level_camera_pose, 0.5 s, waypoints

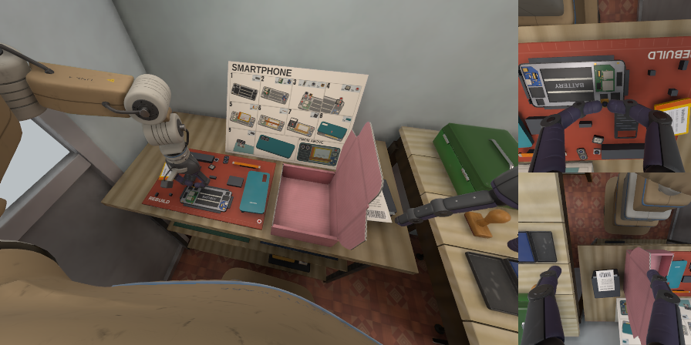R 290 266 91, 0 100 0, -97 0 25, 126, tips 0 -74 146, 0 74 147. L -209 511 323, 0 100 0, -98 0 21, 6, tips 0 12 130, 0 -11 130. Base. Camera 542, 0 80 59, 100 0 0
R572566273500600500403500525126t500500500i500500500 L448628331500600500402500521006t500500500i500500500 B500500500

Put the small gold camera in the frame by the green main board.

L448628331501600501402500521000t500495498i500507497
